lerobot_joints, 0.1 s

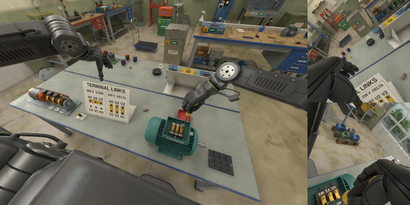R joints 98 34 -102 96 130 -66 -69, 448 -46 413, 0 -1 -100, -51 86 -1, 21, tips 13 21 104, 17 53 104, 3 56 104, -11 50 102, -23 52 92. L joints 8 109 4 125 84 -64 53, 444 369 528, 0 0 -100, -98 -21 0, 81, tips 13 10 103, 18 -89 104, 3 -90 105, -11 -90 102, -24 -88 86. Torso joints 936. Base. Camera 127 26 802, 61 21 -77, 33 -94 0
{"right_j1.pos": 98.2, "right_j2.pos": 34.2, "right_j3.pos": -101.7, "right_j4.pos": 96.1, "right_j5.pos": 129.9, "right_j6.pos": -66.5, "right_j7.pos": -69.3, "right_grip.pos": 26, "right_thumb_x.pos": 12.6, "right_thumb_y.pos": 20.7, "right_thumb_z.pos": 104.1, "right_index_x.pos": 17.0, "right_index_y.pos": 52.6, "right_index_z.pos": 104.2, "right_middle_x.pos": 3.1, "right_middle_y.pos": 56.0, "right_middle_z.pos": 104.4, "right_ring_x.pos": -10.9, "right_ring_y.pos": 50.1, "right_ring_z.pos": 101.9, "right_little_x.pos": -22.8, "right_little_y.pos": 51.9, "right_little_z.pos": 91.8, "left_j1.pos": 7.8, "left_j2.pos": 109.1, "left_j3.pos": 3.7, "left_j4.pos": 124.5, "left_j5.pos": 83.5, "left_j6.pos": -64.0, "left_j7.pos": 52.7, "left_grip.pos": 100, "left_thumb_x.pos": 12.6, "left_thumb_y.pos": 10.4, "left_thumb_z.pos": 103.3, "left_index_x.pos": 17.7, "left_index_y.pos": -89.0, "left_index_z.pos": 104.3, "left_middle_x.pos": 3.4, "left_middle_y.pos": -89.5, "left_middle_z.pos": 105.3, "left_ring_x.pos": -10.5, "left_ring_y.pos": -90.1, "left_ring_z.pos": 102.1, "left_little_x.pos": -23.7, "left_little_y.pos": -87.9, "left_little_z.pos": 85.7, "t1.pos": 935.8, "forward.pos": 0.0, "left.pos": 0.0, "turn_left.pos": 0.0}

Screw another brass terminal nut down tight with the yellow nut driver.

{"right_j1.pos": 97.0, "right_j2.pos": 31.5, "right_j3.pos": -100.4, "right_j4.pos": 92.1, "right_j5.pos": 131.8, "right_j6.pos": -73.2, "right_j7.pos": -77.9, "right_grip.pos": 8, "right_thumb_x.pos": 14.3, "right_thumb_y.pos": 47.7, "right_thumb_z.pos": 94.0, "right_index_x.pos": 16.6, "right_index_y.pos": 40.3, "right_index_z.pos": 100.2, "right_middle_x.pos": 4.2, "right_middle_y.pos": 42.3, "right_middle_z.pos": 98.8, "right_ring_x.pos": -10.7, "right_ring_y.pos": 49.2, "right_ring_z.pos": 101.5, "right_little_x.pos": -22.8, "right_little_y.pos": 52.8, "right_little_z.pos": 91.8, "left_j1.pos": 8.0, "left_j2.pos": 109.0, "left_j3.pos": 3.6, "left_j4.pos": 124.8, "left_j5.pos": 83.5, "left_j6.pos": -64.1, "left_j7.pos": 52.9, "left_grip.pos": 100, "left_thumb_x.pos": 12.6, "left_thumb_y.pos": 10.4, "left_thumb_z.pos": 103.3, "left_index_x.pos": 17.7, "left_index_y.pos": -89.0, "left_index_z.pos": 104.3, "left_middle_x.pos": 3.4, "left_middle_y.pos": -89.5, "left_middle_z.pos": 105.2, "left_ring_x.pos": -10.6, "left_ring_y.pos": -90.1, "left_ring_z.pos": 102.1, "left_little_x.pos": -23.7, "left_little_y.pos": -87.9, "left_little_z.pos": 85.7, "t1.pos": 936.3, "forward.pos": -0.1, "left.pos": 0.0, "turn_left.pos": 0.0}
